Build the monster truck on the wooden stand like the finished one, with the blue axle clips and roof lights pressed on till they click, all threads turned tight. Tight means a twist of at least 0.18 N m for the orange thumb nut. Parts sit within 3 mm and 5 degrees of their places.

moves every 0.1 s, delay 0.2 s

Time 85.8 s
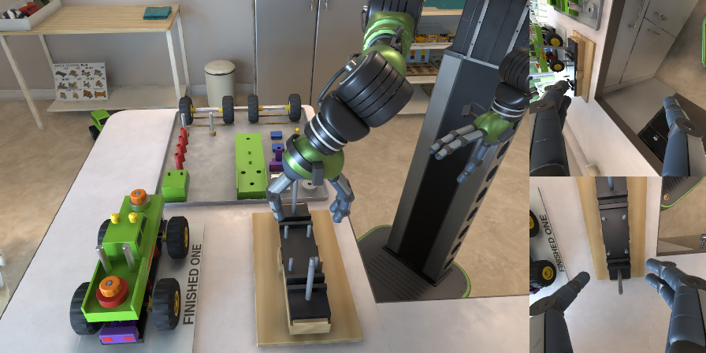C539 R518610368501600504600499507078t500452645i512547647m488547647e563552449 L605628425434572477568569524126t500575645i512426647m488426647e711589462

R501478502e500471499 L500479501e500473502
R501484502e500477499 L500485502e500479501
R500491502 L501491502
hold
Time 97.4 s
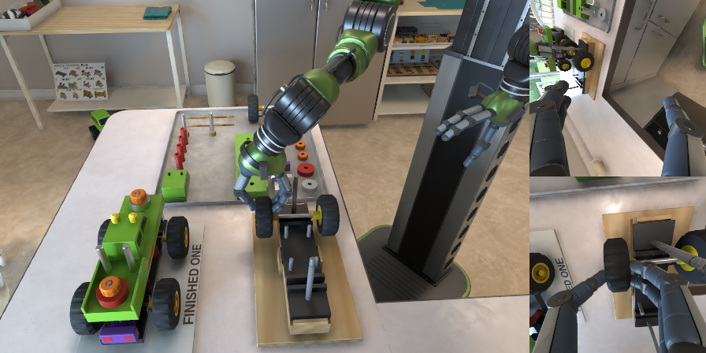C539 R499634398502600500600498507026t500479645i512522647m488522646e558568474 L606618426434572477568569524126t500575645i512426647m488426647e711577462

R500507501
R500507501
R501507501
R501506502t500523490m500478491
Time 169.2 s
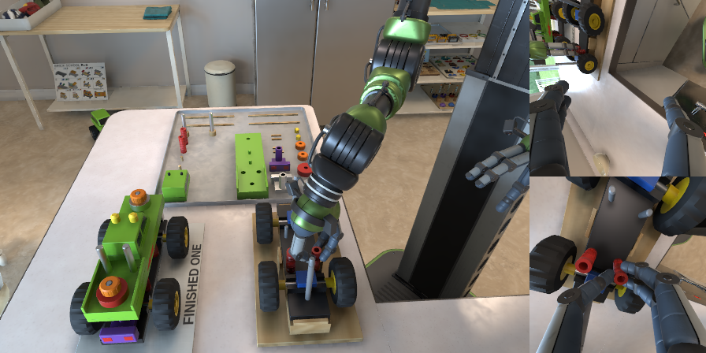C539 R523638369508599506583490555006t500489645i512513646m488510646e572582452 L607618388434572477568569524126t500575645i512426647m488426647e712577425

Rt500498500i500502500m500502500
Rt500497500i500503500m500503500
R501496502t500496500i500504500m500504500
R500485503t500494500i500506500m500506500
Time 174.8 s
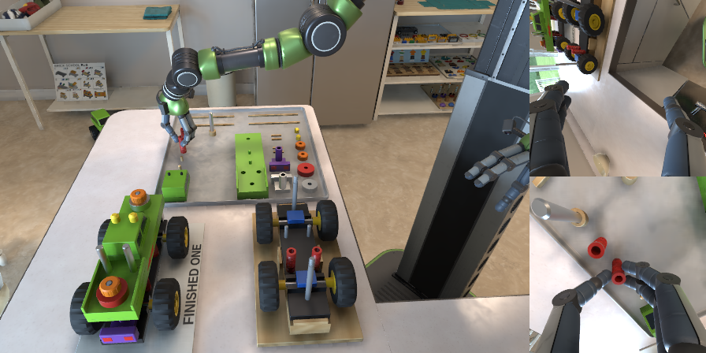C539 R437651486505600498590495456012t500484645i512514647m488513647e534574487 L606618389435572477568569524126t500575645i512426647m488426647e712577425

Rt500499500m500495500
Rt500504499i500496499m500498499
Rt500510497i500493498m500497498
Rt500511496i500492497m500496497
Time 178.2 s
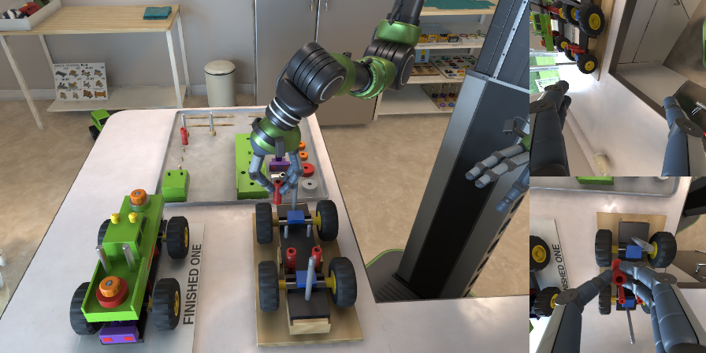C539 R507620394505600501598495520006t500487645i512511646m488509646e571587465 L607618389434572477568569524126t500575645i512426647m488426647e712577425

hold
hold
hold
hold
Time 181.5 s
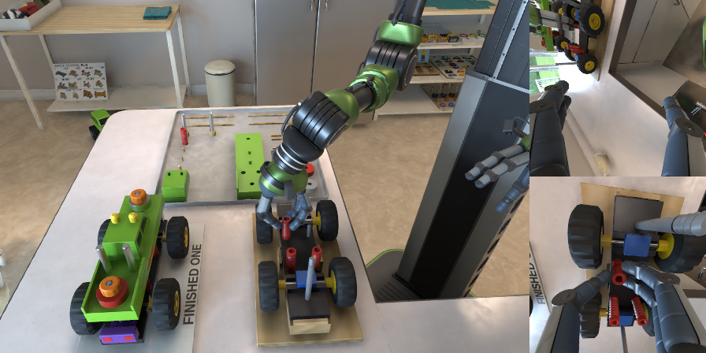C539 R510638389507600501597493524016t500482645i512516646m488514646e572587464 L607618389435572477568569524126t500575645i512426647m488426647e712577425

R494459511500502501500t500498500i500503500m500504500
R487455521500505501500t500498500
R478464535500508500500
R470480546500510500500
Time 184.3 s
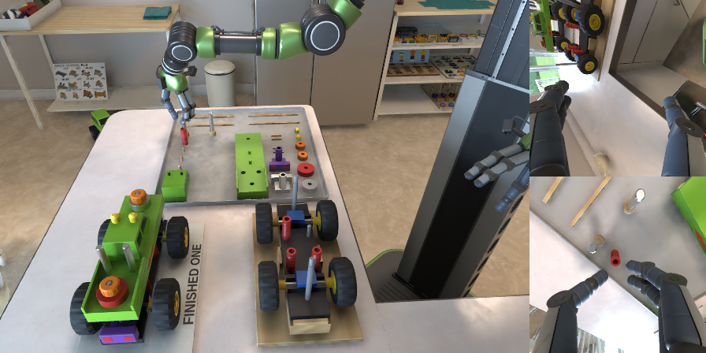C539 R437640497505600496581494442026t500478645i512521647m488521646e535575491 L606618389435572477568569524126t500575645i512426647m488426647e712577425

hold
hold
hold
R502499500
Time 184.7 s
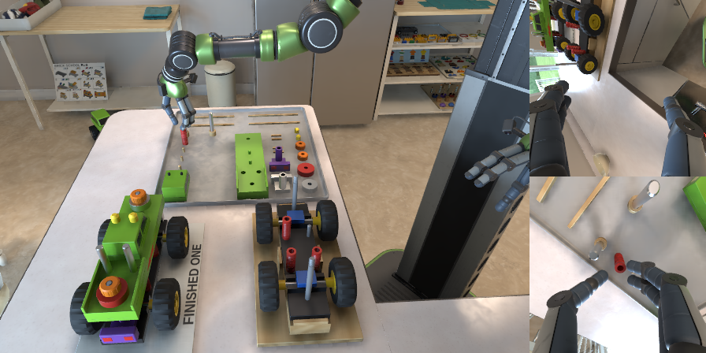C539 R436644497504600496581495441026t500478645i512521647m488521646e534573491 L607618389435572477568569524126t500575645i512426647m488426647e712577425

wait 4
R502498499
hold
hold
hold
R502506499501500499500
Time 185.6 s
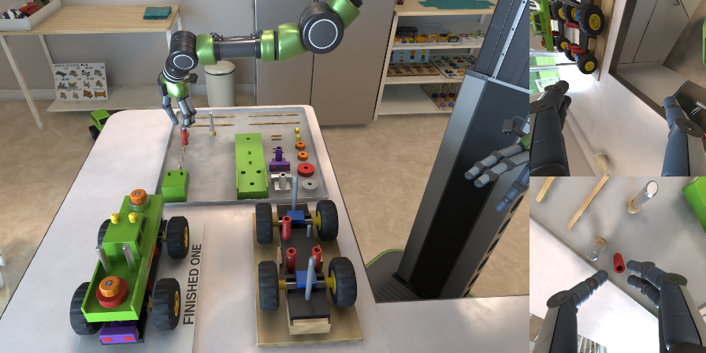C539 R436644497504600496581495441026t500478645i512521647m488521646e534574491 L607618389435572477568569524126t500575645i512426647m488426647e712577425

R503514499t500503500i500496500m500497500
R503519499t500504500i500495500m500496500
R503518500t500504500i500495500m500496500
R502511500t500504500i500495500m500496500
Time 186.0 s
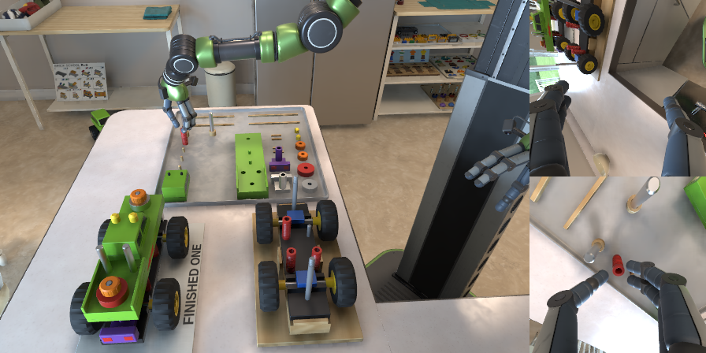C539 R437647497505600497581494441023t500479645i512519647m488519646e533573491 L607618389435572477568569524126t500575645i512426647m488426647e712577425

Rt500504500i500495500m500496500
R501500500t500504500i500495500m500496500
Rt500504500i500494499m500496500
Rt500499500i500499499m500496500
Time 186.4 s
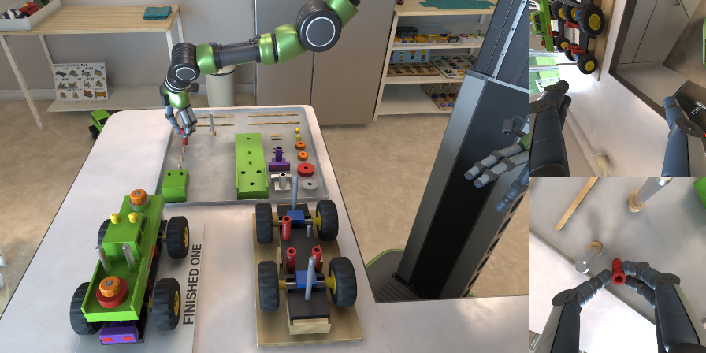C539 R437651497505600497581494441013t500484645i512514647m488515646e532572491 L606618389435572477568569524126t500575645i512426647m488426647e712577425

Rm500496500
Rm500496500
Rm500495500
Rt500503499i500499499m500499499
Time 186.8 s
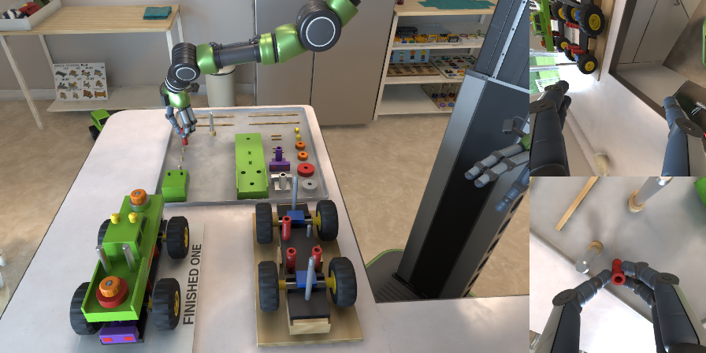C539 R437651497505600497581494441011t500483645i512513646m488511646e532572491 L607618389435572477568569524126t500575645i512426647m488426647e712577425

Rt500507498i500496499m500498499
hold
Ri500495499m500497499
Rt500506498i500494498m500495498
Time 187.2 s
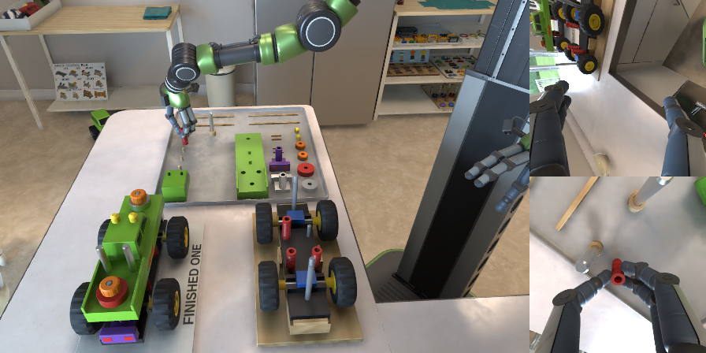C539 R437651497505600497581494441009t500485645i512512646m488509646e532572491 L607618389435572477568569524126t500575645i512426647m488426647e712577425

R501497500t500507497i500493497m500494497
R501485500
R502471500t500507497i500493497
R504454497499499501500i500493498
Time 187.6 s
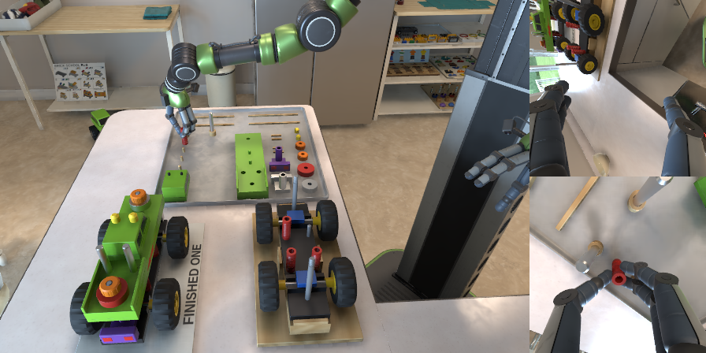C539 R437651497505600497581494441007t500486645i512512646m488509646e532572491 L607618389435572477568569524126t500575645i512426647m488426647e712577425

R509445493500497500500
R517445481500494500500t500508497m500494498
R525453470500490500500t500509497i500491497m500493498
R533466459500487500500t500510496i500490496m500492497
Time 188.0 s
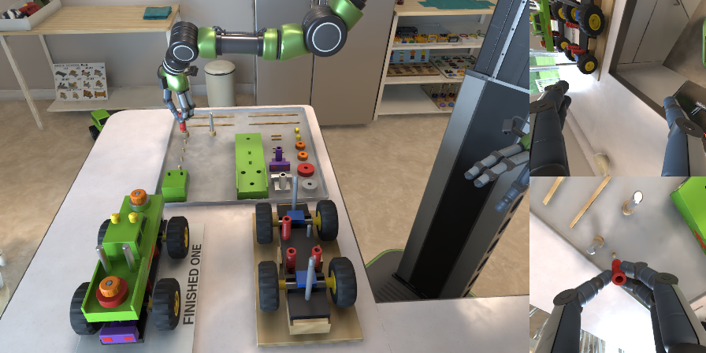C539 R438635496504600497582495443007t500486644i512511646m488509646e536575491 L606618389435572477568569524126t500575645i512426647m488426647e712577425

R538477453500485499500t500511496
R541484450500484499500
R542487449500483499500
R542488449500483500500
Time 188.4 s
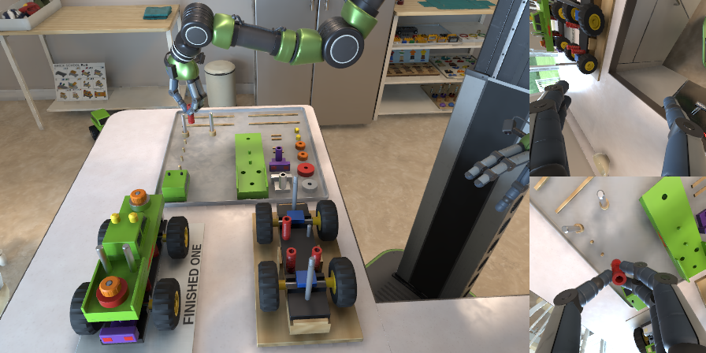C539 R451623479504600498591495459006t500487644i512511646m488508646e549583486 L607618389435572477568569524126t500575645i512426647m488426647e712577425

R542488449499483500500
R541488450499484500500
R541488450500484499500
R541488450500484499500
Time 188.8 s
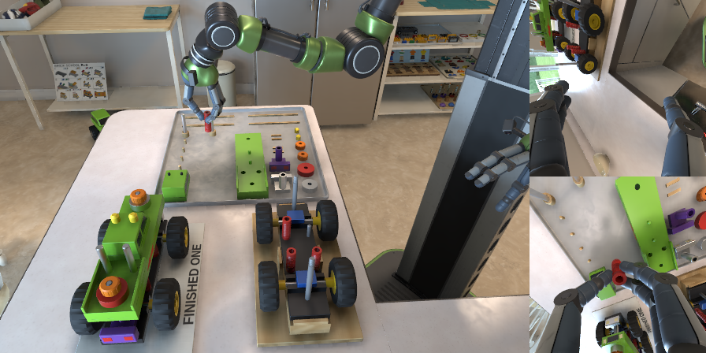C539 R464620464504600499597495476006t500487644i512511646m488508646e557586484 L607618389435572477568569524126t500575645i512426647m488426647e712577425

R541488450500483499500
R541488450499483500500
R542488450499483500500
R542488450499484500500t500510496i500489495
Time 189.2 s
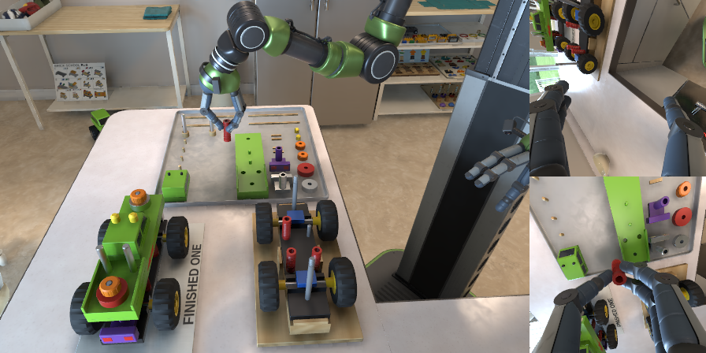C539 R478615446505600500600495496006t500487644i512511646m488508646e565589481 L607618389435572477568569524126t500575645i512426647m488426647e712577425

R541488450500484499500
R541488450500484499500
R541488450500483499500t500508497i500491496m500493497
R541488450499483500500t500506498i500492497m500494498
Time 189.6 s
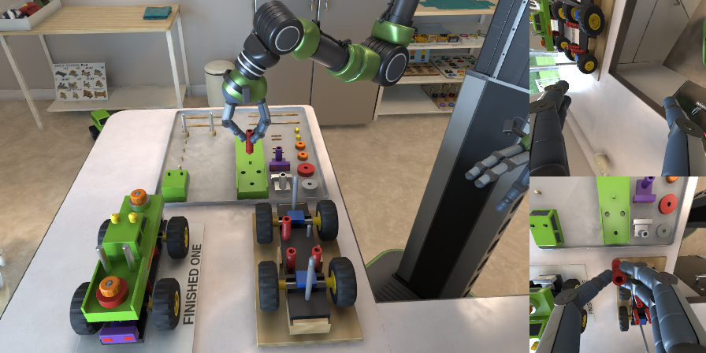C539 R493612428505600501599495516006t500487644i512511646m488508646e570590478 L607618389435572477568569524126t500575645i512426647m488426647e712577425

R541489450499483500500m500495498
R541489450499484500500t500507498
R541492451500484499500t500507498
R539503453500484499500
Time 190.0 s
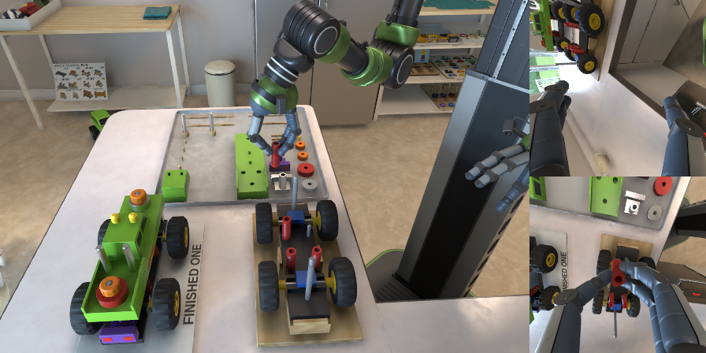C539 R507608410504600502593495536007t500486645i512511646m488508646e573589473 L607618389435572477568569524126t500575645i512426647m488426647e712577425

R536519457500485499500
R526537469499489500500t500508497
R516549481499494500500t500509496i500491496m500494497
R507550493t500510496i500490496m500493497
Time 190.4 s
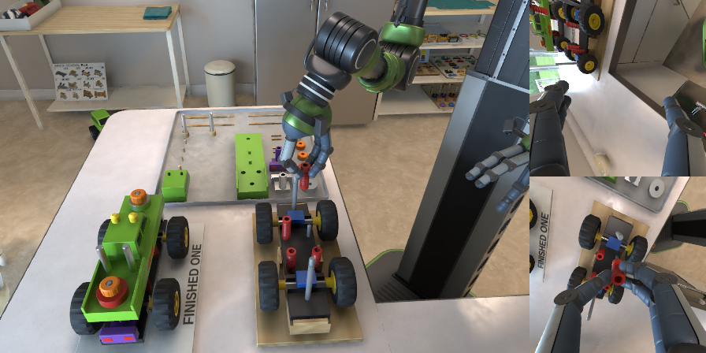C539 R520610393504600504585494553007t500486645i512511646m488508646e575588468 L607618388435572477568569524126t500575645i512426647m488426647e712577425

R503541499t500511496m500492497
R501524502t500510496i500489495
R500511502t500508497i500491496m500494497
Rt500506498i500492497m500496498
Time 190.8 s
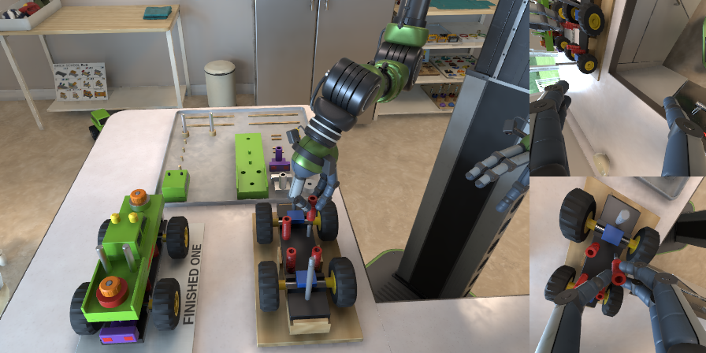C539 R523627390504600503583495555006t500486645i512511646m488508646e578590470 L607618389435572477568569524126t500575645i512426647m488426647e712577425

hold
R501499501
hold
hold
hold
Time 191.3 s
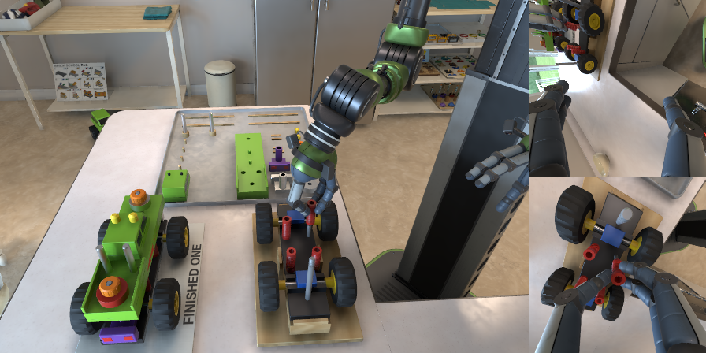C539 R523628390504600503583495555007t500486645i512511646m488508646e578590471 L607618388435572477568569524126t500575645i512426647m488426647e712577425

hold
R500500502
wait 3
R500502501500500501500
R500505501500499502500
R501508500
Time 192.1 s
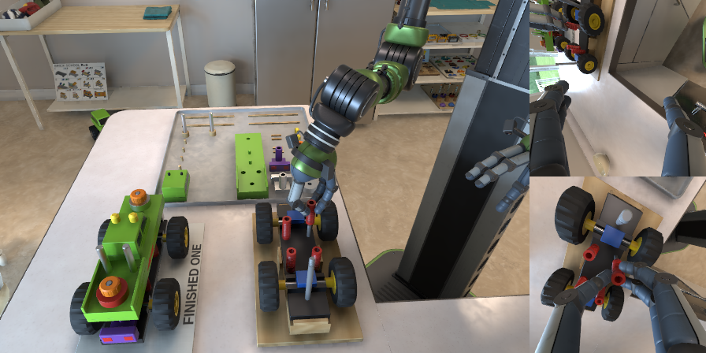C539 R523628390504600503583495555007t500486645i512511646m488508646e578590471 L607618389435572477568569524126t500575645i512426647m488426647e712577425

R501510500
R501515501
R500520501
R500521501
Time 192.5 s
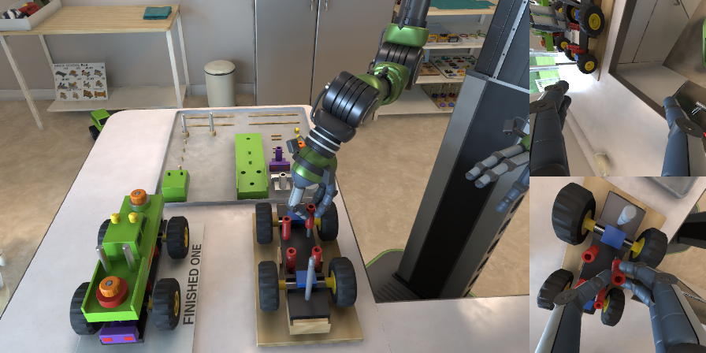C539 R523631390502600503583496556007t500486645i512511646m488508646e579590471 L607618389435572477568569524126t500575645i512426647m488426647e712577425

R500517501
R501510502
hold
hold
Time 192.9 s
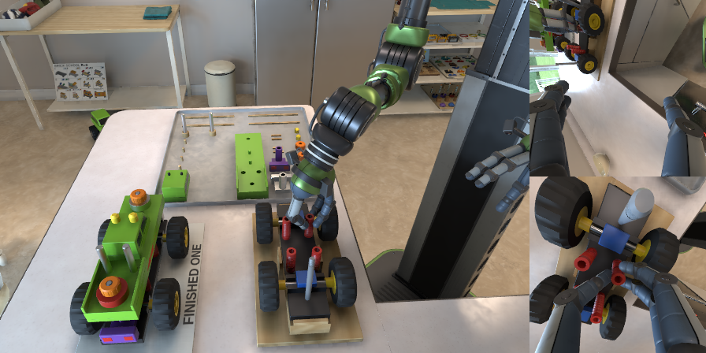C539 R523638390503600503583496556007t500486645i512511646m488508646e579590472 L607618389435572477568569524126t500575645i512426647m488426647e712577425

R500498501t500506498i500494497m500496499
R500496501t500502499i500498499m500499499
Rt500499500i500501500m500501500
Rt500498500i500502500m500502500
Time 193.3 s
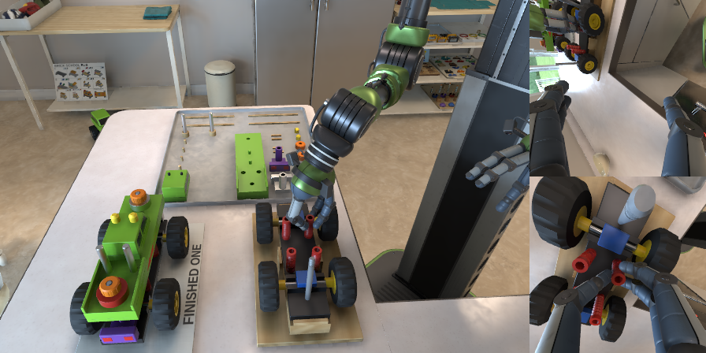C539 R523638390502600503583496556007t500486645i512511646m488508646e579590472 L607618389434572477568569524126t500575645i512426647m488426647e712577425

Rt500497500i500503500m500503500
R501497501t500496500i500504500m500504500
R501487501t500495500i500505500m500508500
R500474501t500497500i500505500m500508500
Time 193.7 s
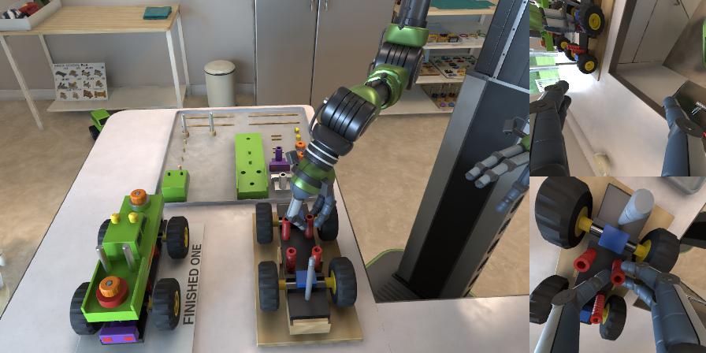C539 R523638390502600503583496556013t500483645i512514646m488511646e579590472 L607618389435572477568569524126t500575645i512426647m488426647e712577425

R499458504499501500500t500497500i500506500m500508500
R498448511500503500500
R495449525500507500500
R492459539500511500500
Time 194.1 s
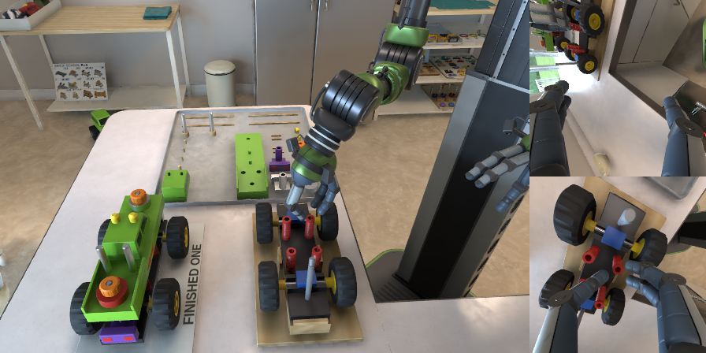C539 R522628391502600502583497555024t500478645i512520646m488519646e579590472 L607618388434572477568569524126t500575645i512426647m488426647e712577425

R489476552500515499500
R487491559500517499500
R486500562500518499500
R486505563500518499500
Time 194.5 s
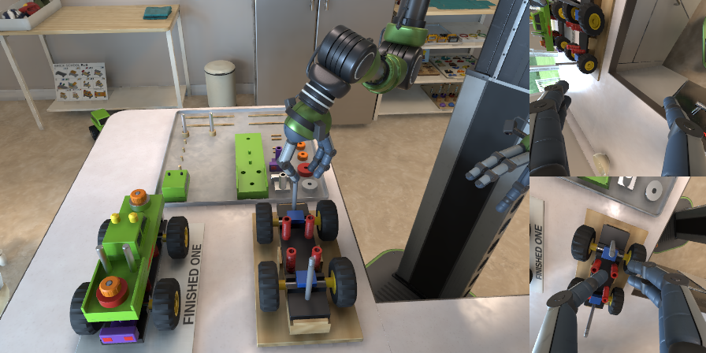C539 R519615404503600502590497543027t500477645i512522646m488521646e579591475 L607618388434572477568569524126t500575645i512426647m488426647e712577425

R487509562500518499500
R487514560501518500500
R489524554501516500500
R490536546501514500500
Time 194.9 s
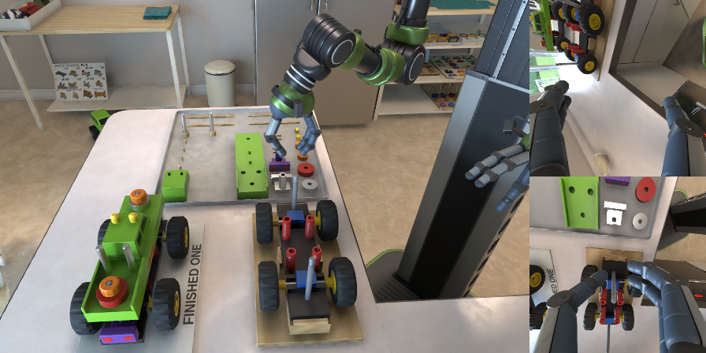C539 R514617426505600500597495523027t500477645i512522646m488521646e584593485 L607618389434572477568569524126t500575645i512426647m488426647e712577425

R493548532500509500500
R496554519500506500500
R499549508
R500539503
